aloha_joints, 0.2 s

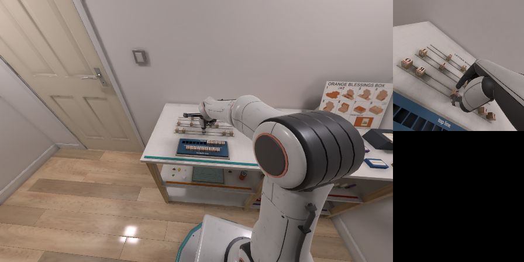R joints -30 16 106 -35 29 33, 627 296 43, 1 0 -100, 98 19 1, 12, tips 21 43 177, 21 92 178, 9 62 105, -14 57 94, -31 55 85. Torso joints 363. Base. Camera 20 179 633, 69 19 -70, 27 -96 0
[-0.518, 0.272, 1.845, -0.614, 0.515, 0.576, 0.09, 0.021, 0.043, 0.177, 0.021, 0.092, 0.178, 0.009, 0.062, 0.105, -0.014, 0.057, 0.094, -0.031, 0.055, 0.085, 0.363, 0.000, 0.000, 0.000]

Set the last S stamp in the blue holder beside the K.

[-0.518, 0.276, 1.846, -0.620, 0.508, 0.585, 0.05, 0.021, 0.047, 0.177, 0.021, 0.088, 0.178, 0.009, 0.063, 0.105, -0.014, 0.057, 0.094, -0.030, 0.055, 0.084, 0.363, 0.000, 0.000, 0.000]
